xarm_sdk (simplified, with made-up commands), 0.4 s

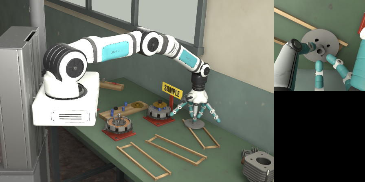R 625 442 51, 0 0 -100, 28 96 0, 33, tips 0 -25 147, 113 -37 129, 15 20 147, -15 20 146, -113 -37 129. Base. Camera 229 -1237 904, 6 92 -39, 100 -5 4
arm.set_servo_cartesian([625.2, 442.3, 50.9, -179.8, 0.0, 163.7])
arm.set_gripper_position(180)
arm.move_thumb(0.0, -24.8, 146.9)
arm.move_index(112.7, -36.6, 129.0)
arm.move_middle(14.7, 19.7, 146.8)
arm.move_ring(-14.6, 19.9, 146.4)
arm.move_little(-112.9, -36.7, 128.8)
base.move(0.0, 0.0, 0.0)

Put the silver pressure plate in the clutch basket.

arm.set_servo_cartesian([625.2, 442.5, 33.4, -180.0, 0.1, 163.7])
arm.set_gripper_position(181)
arm.move_index(112.5, -36.4, 129.0)
arm.move_middle(14.3, 20.2, 147.2)
arm.move_ring(-14.9, 20.1, 146.7)
arm.move_little(-113.0, -36.6, 128.7)
base.move(-0.2, 0.0, 0.0)
